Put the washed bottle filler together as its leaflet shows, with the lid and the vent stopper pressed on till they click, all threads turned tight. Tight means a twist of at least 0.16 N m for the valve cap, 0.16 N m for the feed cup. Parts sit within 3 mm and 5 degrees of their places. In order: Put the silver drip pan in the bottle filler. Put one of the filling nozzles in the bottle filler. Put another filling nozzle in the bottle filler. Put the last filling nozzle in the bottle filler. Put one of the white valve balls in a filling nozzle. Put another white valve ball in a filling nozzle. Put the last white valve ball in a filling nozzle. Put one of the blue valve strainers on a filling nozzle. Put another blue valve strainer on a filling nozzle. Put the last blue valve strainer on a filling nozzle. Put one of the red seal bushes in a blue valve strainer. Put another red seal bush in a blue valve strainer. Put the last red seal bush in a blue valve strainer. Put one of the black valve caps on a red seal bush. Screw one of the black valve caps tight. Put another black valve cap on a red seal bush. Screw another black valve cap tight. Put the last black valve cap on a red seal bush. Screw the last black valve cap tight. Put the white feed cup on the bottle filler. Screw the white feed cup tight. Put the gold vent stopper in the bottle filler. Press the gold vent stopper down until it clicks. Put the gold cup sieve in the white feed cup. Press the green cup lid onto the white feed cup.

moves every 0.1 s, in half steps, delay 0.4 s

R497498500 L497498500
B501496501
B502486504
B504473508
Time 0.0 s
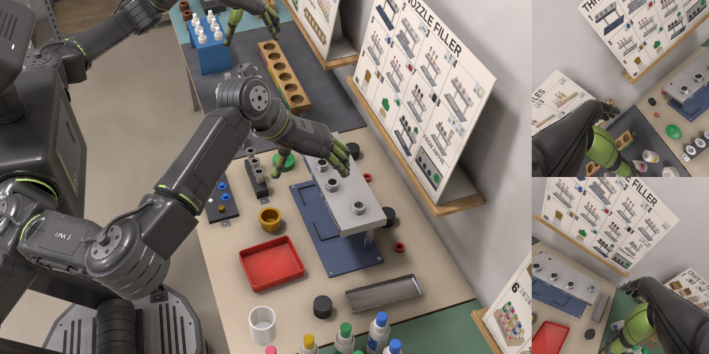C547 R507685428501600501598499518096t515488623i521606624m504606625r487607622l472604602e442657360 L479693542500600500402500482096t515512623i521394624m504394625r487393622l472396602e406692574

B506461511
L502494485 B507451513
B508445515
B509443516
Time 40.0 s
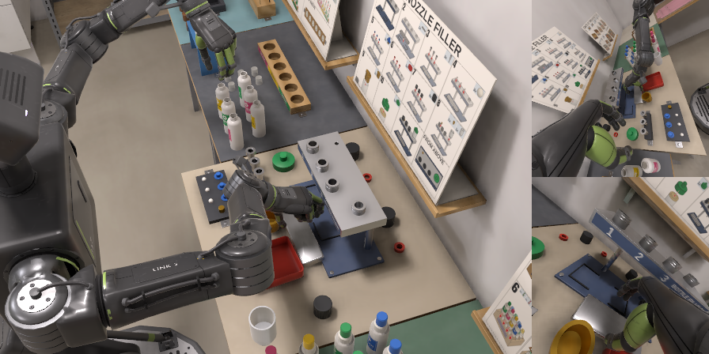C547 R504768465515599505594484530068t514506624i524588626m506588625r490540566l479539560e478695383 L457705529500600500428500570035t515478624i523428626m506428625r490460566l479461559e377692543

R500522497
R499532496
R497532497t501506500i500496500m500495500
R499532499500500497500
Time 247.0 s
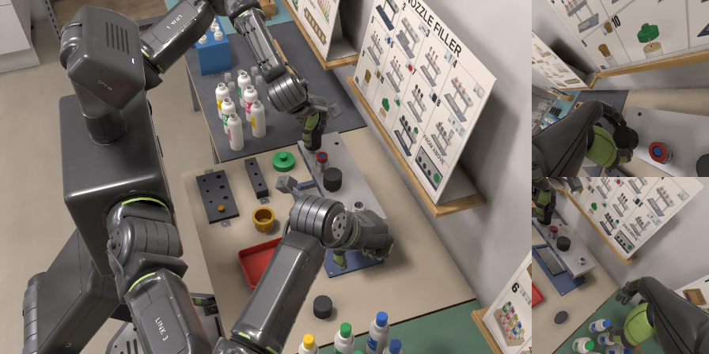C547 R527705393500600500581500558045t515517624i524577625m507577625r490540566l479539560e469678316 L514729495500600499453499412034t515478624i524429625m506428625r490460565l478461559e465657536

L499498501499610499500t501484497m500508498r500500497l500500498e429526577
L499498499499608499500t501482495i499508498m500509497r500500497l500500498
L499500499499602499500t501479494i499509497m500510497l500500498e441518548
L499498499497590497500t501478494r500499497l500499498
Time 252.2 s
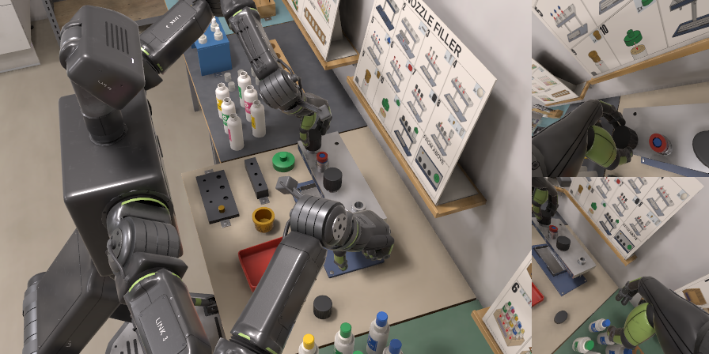C547 R527705393500600501581500558045t515517624i524577625m507577625r490540566l479539560e469678316 L514729495501600498449499414037t515480625i523428625m506428626r490460566l478461560e465661539

L497500500499508501500t501487498i500504499m499506498r500500497l501499498
L497500500499546501500t501489498
L497498500499586499500t501488498i499505499m500506499r500500497l501500497
L499498501499604499500t501487497i499506498m500507498r500500497l501500497e435514574
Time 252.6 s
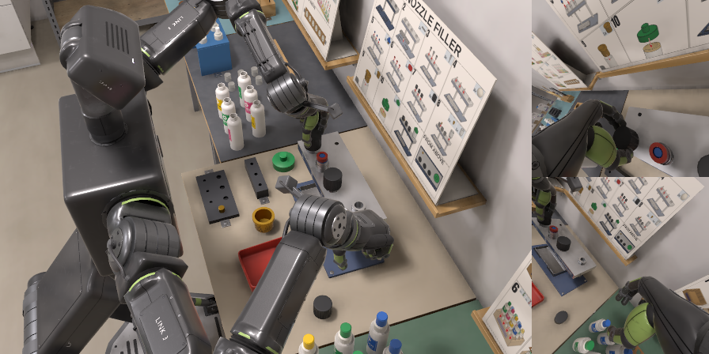C547 R527705393500600500581500558045t515517624i524577625m507577625r490540566l479539560e469678316 L514729495500600499453499412036t515481625i524431626m507429625r490460566l478461560e465660538

L499498501499608499500t500484497i499507498m500508498r500500497
L497498500499610499500t500482496i499508498m500509497r500500497l500500498
L497498500499606499500t499479495i499510498m500510497r500500497l500500498e435520553
L499498499499594499500l500500498
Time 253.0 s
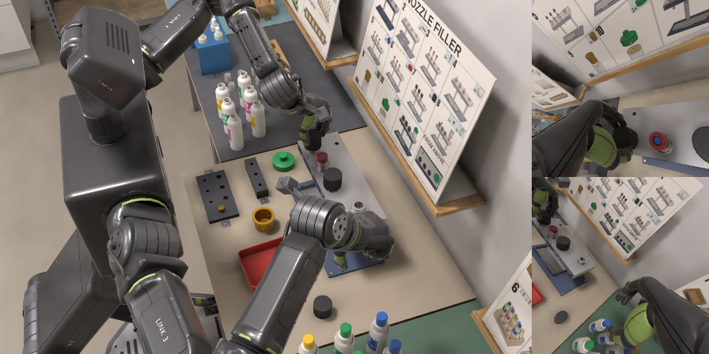C547 R527705393500600501581500558045t515517624i524577625m507577625r490540566l479539560e469678316 L514729495499600499421499439034t516479624i524431625m506429625r490460563l479461557e457662548

L500498500497582500500r500499497l500499498
L499498501497576500500l500499498e479518516
L499498501497574500500
L500498500499574499500e504522504
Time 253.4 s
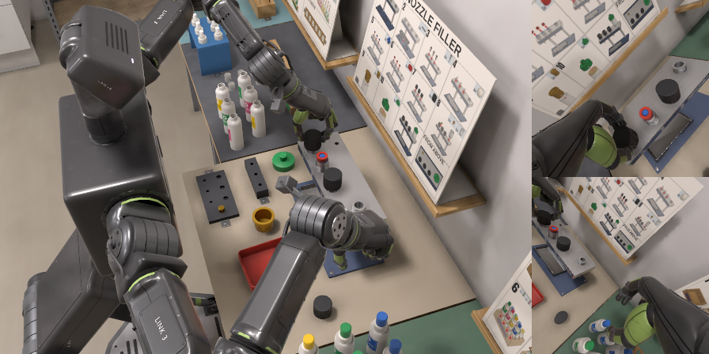C547 R527705393500600500581500558045t515517624i524577625m507577625r490540566l479539560e469678316 L514730495498600501401498514033t516479624i524432625m506430625r490460560l479461554e444666560

L500498500497576500500r500499499l500499499
L501498501497580500500
L501498501499588501500
L500498500500596500500t498479494r500498499e558532469
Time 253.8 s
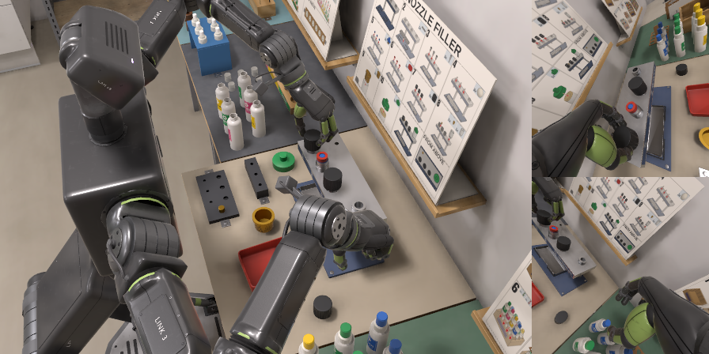C547 R527705393500600501581500558045t515517624i524577625m507577625r490540566l479539560e469678316 L513730494498600501424498565033t516479624i524432625m506430625r490460557l478459552e442671562

L500498500499604501500
L500498500499610501500e575518443
L500498500499610501500
L500498500499612501500e575506425
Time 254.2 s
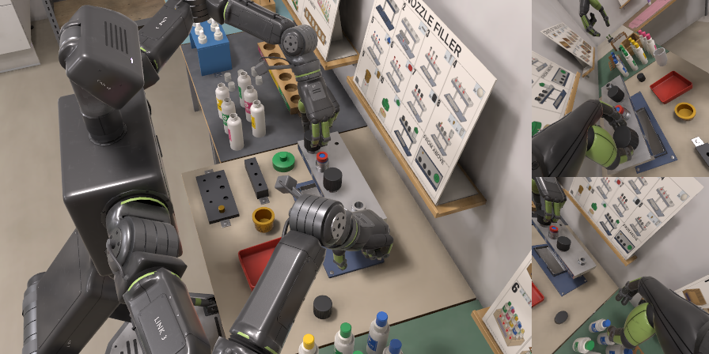C547 R527705393500600500581500558045t515517624i524577625m507577625r490540566l479539560e469678316 L513730495499600502476498597033t517479624i524432625m506430625r490459556l478459551e450679559

L499498499499612501500
L499498499500582500500t496481495
L499498499501538501500
hold
